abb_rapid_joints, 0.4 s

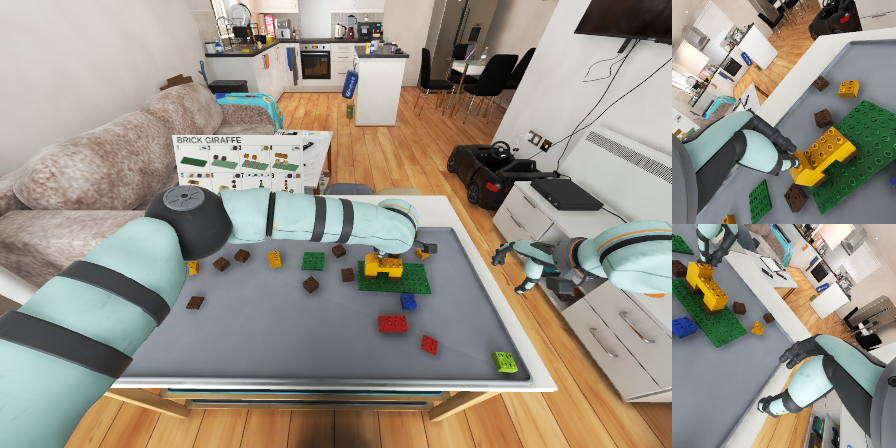R joints 50 108 -50 128 81 -48 62, 458 -359 157, 0 1 -100, 100 10 0, 55, tips 13 6 105, 18 73 106, 3 74 105. L joints 105 16 -89 78 82 -85 115, 556 -113 117, 0 0 -100, -100 5 0, 5, tips 12 -30 105, 18 -47 107, 3 -48 106. Torso joints 185. Base. Head 0 31. Camera 188 -3 553, 73 0 -68, 0 -100 0
T_ROB_R: MoveAbsJ [50.2,107.9,-49.8,128.2,80.8,-48.3,62.3], vmax, fine, tool0;
T_ROB_R: g_MoveTo 55.1;
T_ROB_R: Set_thumb [12.8,5.5,104.6];
T_ROB_R: Set_index [18.3,72.9,105.6];
T_ROB_R: Set_middle [2.9,73.5,105.1];
T_ROB_L: MoveAbsJ [105.1,16.2,-88.7,77.9,82.5,-85.4,115.3], vmax, fine, tool0;
T_ROB_L: g_MoveTo 4.9;
T_ROB_L: Set_thumb [12.1,-30.0,105.3];
T_ROB_L: Set_index [18.1,-46.6,106.7];
T_ROB_L: Set_middle [3.4,-48.3,106.1];
Set_torso [185.1];
Set_base [0.0,0.0,0.0];
Set_head [-0.1,31.5];

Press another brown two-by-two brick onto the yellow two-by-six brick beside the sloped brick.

T_ROB_R: MoveAbsJ [50.3,108.1,-49.8,128.2,81.0,-48.2,62.1], vmax, fine, tool0;
T_ROB_R: g_MoveTo 54.9;
T_ROB_R: Set_thumb [12.9,5.4,104.6];
T_ROB_R: Set_index [18.8,73.1,105.6];
T_ROB_R: Set_middle [2.9,73.7,105.1];
T_ROB_L: MoveAbsJ [103.9,25.1,-93.1,88.7,82.0,-88.5,127.7], vmax, fine, tool0;
T_ROB_L: g_MoveTo 54.4;
T_ROB_L: Set_thumb [12.5,-5.2,104.8];
T_ROB_L: Set_index [17.7,-73.1,105.9];
T_ROB_L: Set_middle [3.2,-73.1,105.4];
Set_base [0.0,0.2,0.0];
